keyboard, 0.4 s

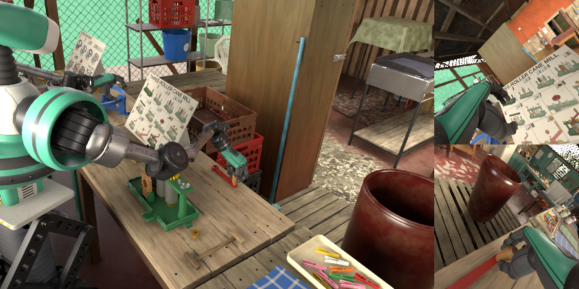R 137 795 1149, 0 100 -1, 93 -1 -37, 18, tips 15 29 124, 24 62 125, 6 63 125, -10 40 65, -21 39 58. L -377 587 1427, 43 78 45, -53 62 -58, 46, tips 15 -16 124, 23 -78 126, 7 -77 125, -10 -41 66, -21 -39 60. Base. Camera 840, 4 49 87, 100 -8 0

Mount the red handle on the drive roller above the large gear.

R> r3 x16 thumb 0 2 -1 index 0 -2 0 middle 0 -1 -1 ring 0 0 -4 little 0 1 -3
